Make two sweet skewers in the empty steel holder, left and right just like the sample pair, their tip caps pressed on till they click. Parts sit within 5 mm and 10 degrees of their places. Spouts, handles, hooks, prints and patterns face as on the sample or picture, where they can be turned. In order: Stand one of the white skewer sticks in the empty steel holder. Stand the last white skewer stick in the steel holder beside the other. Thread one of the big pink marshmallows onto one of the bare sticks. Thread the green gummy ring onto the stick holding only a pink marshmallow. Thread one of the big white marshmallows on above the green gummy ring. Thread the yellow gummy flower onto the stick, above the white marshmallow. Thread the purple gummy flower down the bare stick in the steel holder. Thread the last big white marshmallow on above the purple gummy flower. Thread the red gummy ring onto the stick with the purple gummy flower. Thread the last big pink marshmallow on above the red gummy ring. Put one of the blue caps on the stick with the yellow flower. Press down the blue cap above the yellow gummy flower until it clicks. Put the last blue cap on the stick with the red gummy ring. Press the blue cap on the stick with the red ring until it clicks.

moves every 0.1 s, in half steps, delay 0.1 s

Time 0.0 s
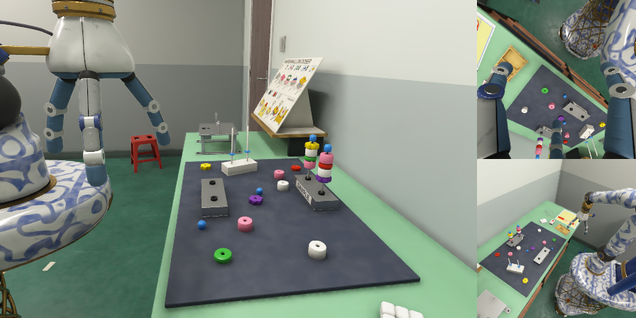C520 R459526331501600500469500595142t500418647i571541647m429541647e391432361

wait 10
B501504498
B505513494
B511525489
B516536484
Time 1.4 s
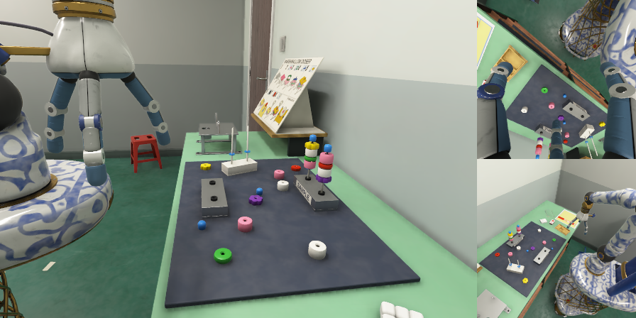C520 R459526332501600500470500595142t500418647i571541647m429541647e391432363

B520546479
B522553475
B524556474
B524556474
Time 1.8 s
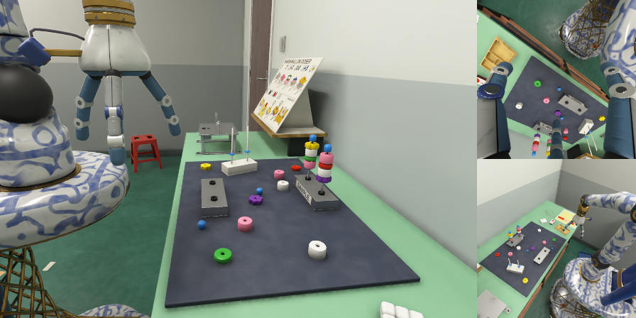C520 R460526348501600500475500597142t500418647i571541647m429541647e393432383

B523554475
B521549478
B518540482
B513530486
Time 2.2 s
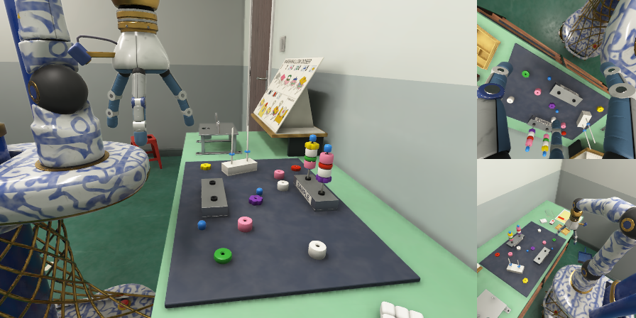C520 R461526367501600500483500599142t500418647i571541647m429541647e398432407

B508518491
hold
hold
hold
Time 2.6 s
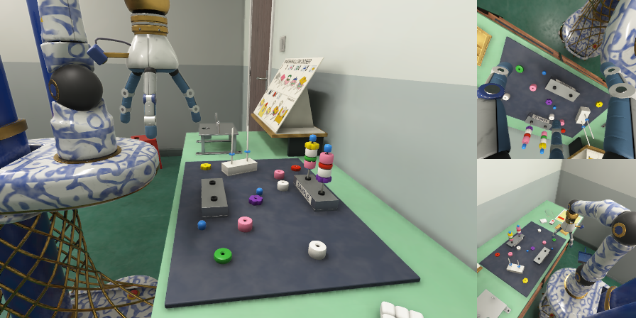C520 R463526374501600500486501599142t500418647i571541647m429541647e400432416

hold
hold
hold
R506492511500498500500t500504500i497498500m503498500
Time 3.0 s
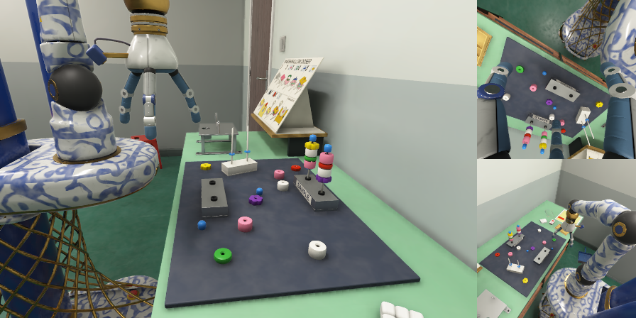C520 R463526374501600500486500599142t500418647i571541647m429541647e400432416

R513484527500496500500t500509500i492495500m508495500
R522486550500492500500t500512500i490494500m510494500
R530494568500486500500t500510500i491495500m509495500
R540504584500484500500t500507500i491495500m509495500
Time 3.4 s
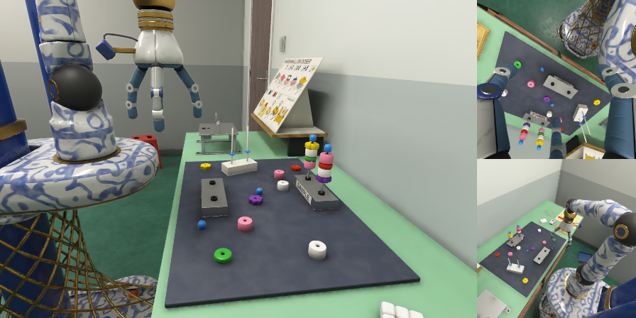C520 R465524380501600500482501598129t500427647i563536647m437536647e399432417

R545510595500482500500t500505500i491495500m509495500
R547516600502480499500t500505500i491495500m509495500
R545518601502480499500t500506500i491495500m509495500
R544520599503480501500t500507500i491495500m509495500
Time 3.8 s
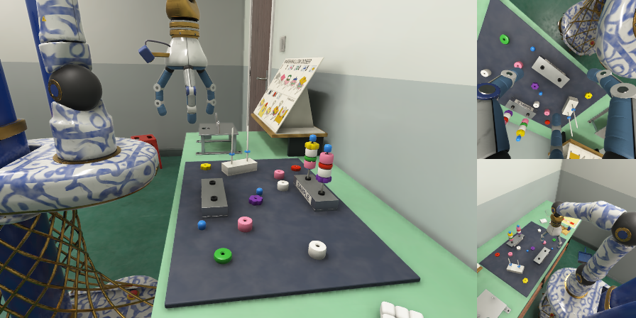C520 R474526400501600499469501595107t500436647i552530647m448530647e401432417

R546522599502480499500t500508500i491495500m509495500
R546524599502480499500t500508499i490494498m510494498
R546524599502480499500t500508499i490494494m510494494
R546526597502480499500t500508500i490494490m510494490
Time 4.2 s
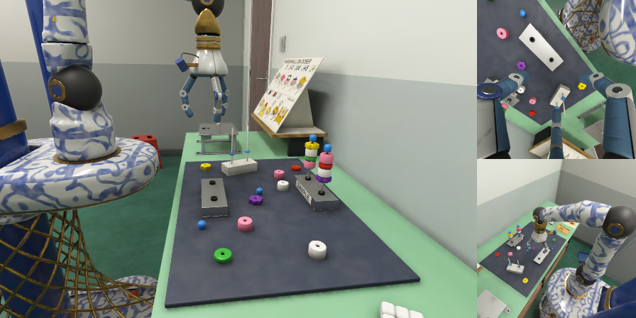C520 R483531422500600499455501590084t500445647i541524647m459524647e411433416

R545528595502482499500t500509500i489494488m511494488
R540528586502484499500t500511494i490494491m510494491
R534526573502484499500t500512490i490495495m510495495
R525520553502488499500t500512488i491495499m509495499
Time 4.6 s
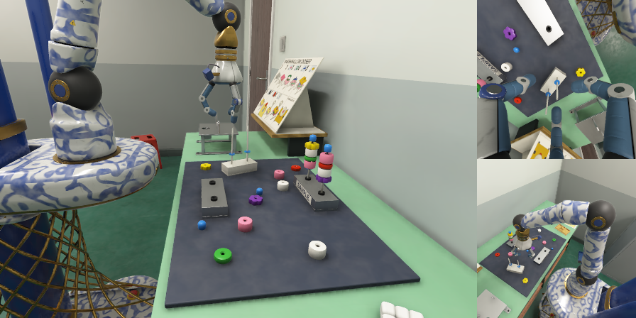C520 R492536442499600499444500583054t500457645i527516634m473516634e426436416

R517514534501494497500t500511492i495497500m505497500
R509508516501496497500t500508496i496497500m504497500
Rt500507499i496498500m504498500
Rt500507499
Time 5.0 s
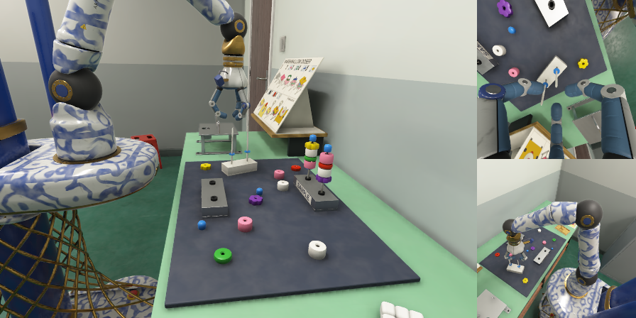C520 R496540450500600500438500579033t500472633i519511633m481511633e433438418

Rt500507500
hold
R500502500t500500499i498499499m502499499
R501522502t500503497i494496496m506496496
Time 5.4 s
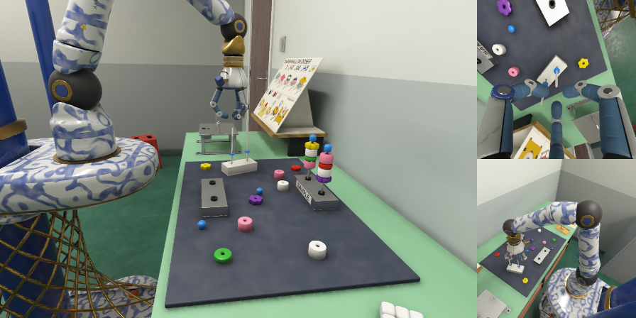C520 R496540450500600500438500579023t500479633i516510633m484510633e433438418

R499546504t500502500i501500500m499500500
R501570504i502501501m498501501
R501584504
R499582504
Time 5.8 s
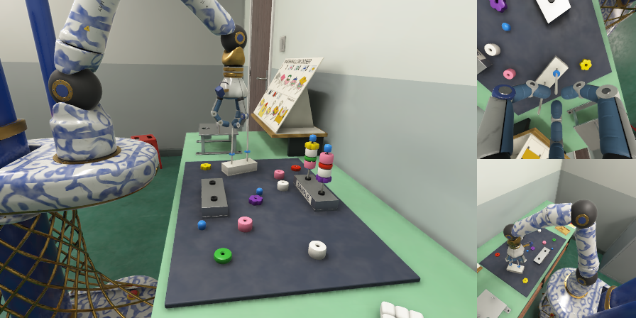C520 R496549451500600500438500579019t500481632i515509632m485509632e438441418

R499572503
R499552498
R499534498
R498516501
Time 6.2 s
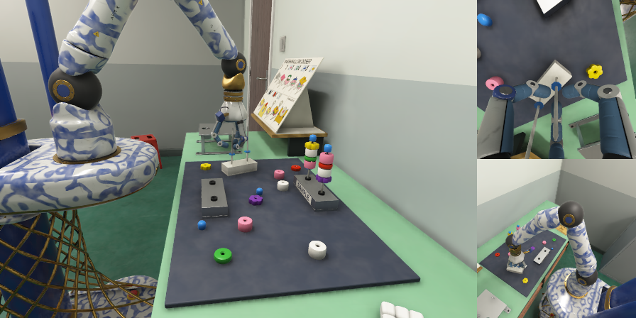C520 R496565451499600500438500579021t500482633i516509633m484509633e447446420

hold
R500500500
hold
Rt500503500i498499500m502499500
R500500500t500505500i496497500m504498500
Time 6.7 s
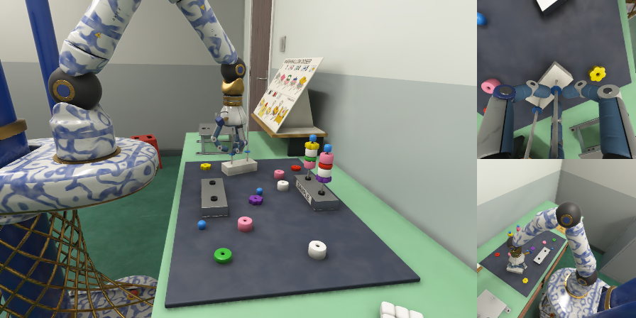C520 R496567451500600500438500579021t500482633i516509633m484509633e448447420

R500502500t500505500m504497500
Rt500505500i496497500m504497500
Rt500504500i495498500m504497500
Rt500505500i495498500m505498500
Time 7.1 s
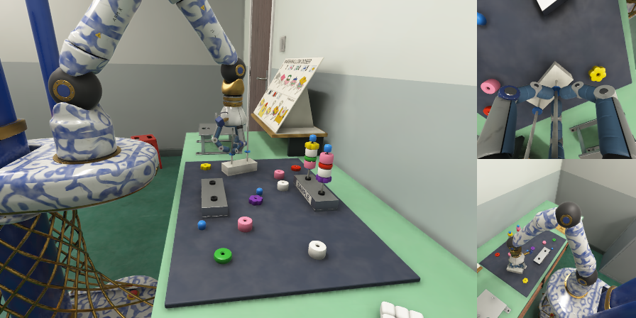C520 R496567451500600500438500579011t500487633i512507633m488507633e448447420

Rt500505500i495498500m505498500
Rt500505500i495497500m505498500
R500498500t500501499i498498498m502498498
R500490500t500504495i493495493m507495493
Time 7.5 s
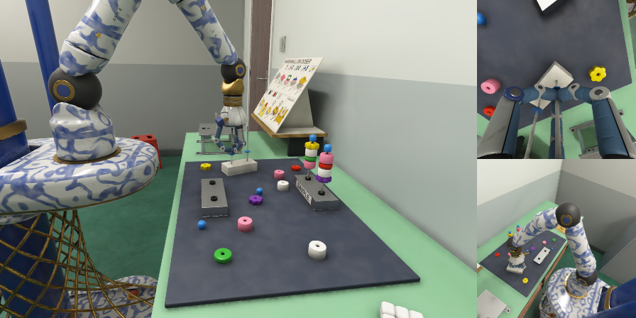C520 R496567452500600500438500579002t500492633i508505634m492505634e448447420

R500478500500502500500t500508492i488493488m512493488
R499458498t500509492i488493489m513493489
R500442494500502500500t500509494m512494491
R491440471500504500500i488494491
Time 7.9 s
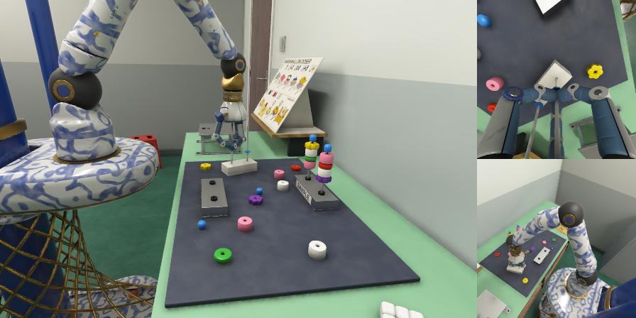C520 R496562451500600500439500579000t500492632i507504632m493504631e445445420

R481448447501506502500
R474472424
R469494411500504500500
R468508405500506500500
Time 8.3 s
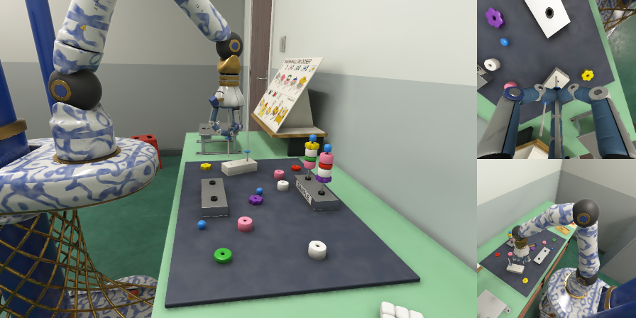C520 R493552441500600501441500581000t500493632i507504632m493504632e434439415

R468514407
R474516418498504501500
R478514431498504501500
R482512449
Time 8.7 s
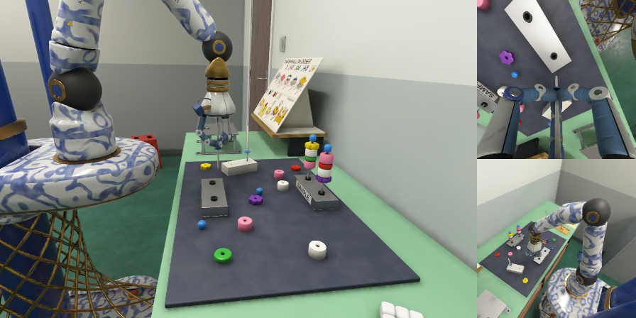C520 R487555421500600501444500583000t500493632i507504632m493504632e428437411

R487508466500502500500
R494504483
hold
hold
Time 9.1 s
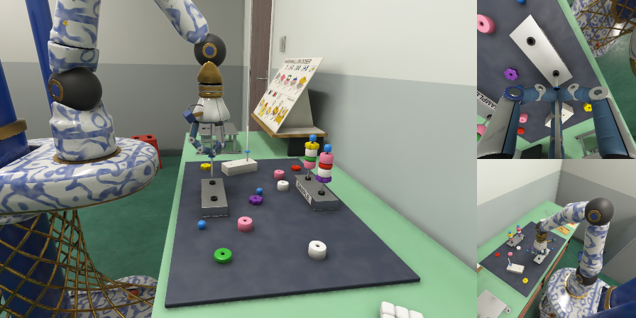C520 R484557413500600501446499584000t500493632i507504632m493504632e427436409

hold
R500510500
R500520500
R500524500
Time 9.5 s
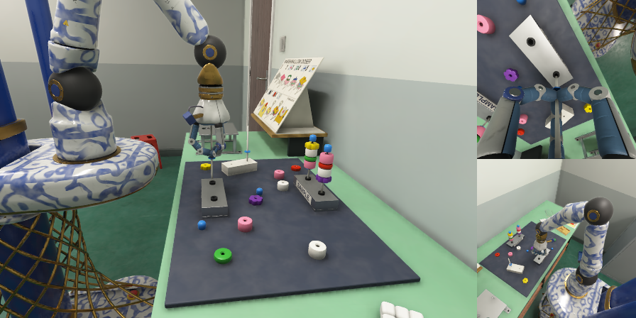C520 R484558413500600501446500584000t500493632i507504632m493504632e427437409

R501524502
R500528500
R499530498
R499526498
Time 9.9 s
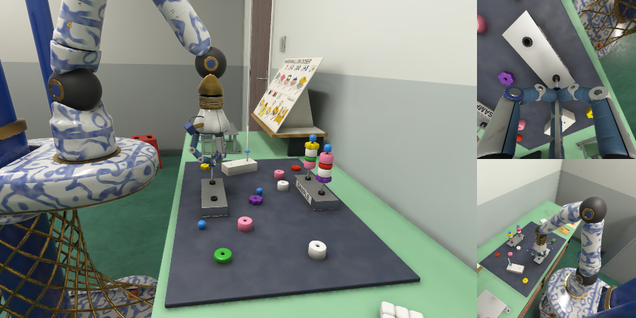C520 R484564413500600501446500584000t500493632i507504632m493504632e432438407

R500520500
hold
hold
R498502501
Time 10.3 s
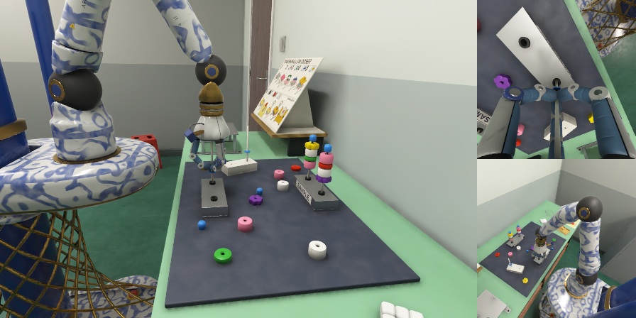C520 R484567413500600501446500584000t500493632i507504632m493504632e435440407

hold
Rt500507495i491495493m509496494
R500500500t500502498i497498498m503498498
R500498500t500499500i501500500m499500500
R500496500t500499500i501501500m499501500
R502494499t500498500i502501500m499501500
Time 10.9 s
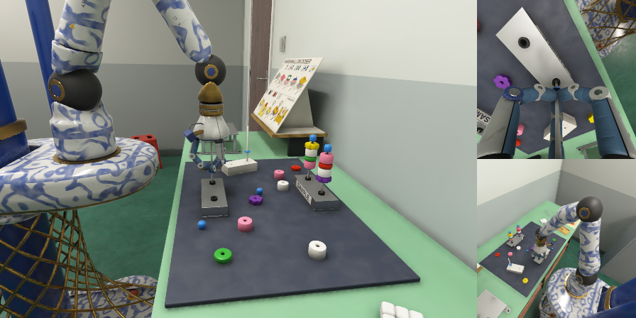C520 R484567413500600500446500584001t500492632i508504632m492504632e435440407

R500482500t500498500i502501500m498501500
R500466500t500494500i505503500m495503500
R500444500500502500500t500491500i507504500m493504500
R503430503t500493500
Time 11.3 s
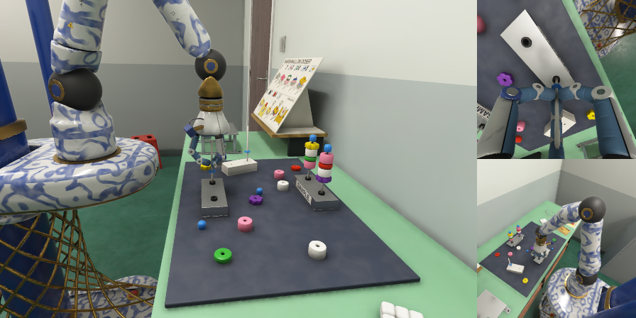C520 R484563413500600501446500584008t500488632i510506632m489506632e432438407

R513428521500504500500
R525438545
R538458567501504502500
R547478581501504502500
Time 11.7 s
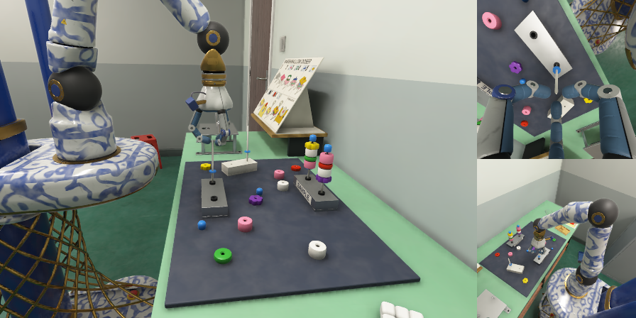C520 R487549418501600500448500585021t500482632i516509632m484509632e423435411

R552488588500504500500
R552492590500504500500
R552492590500504500500
R552494588502504499500
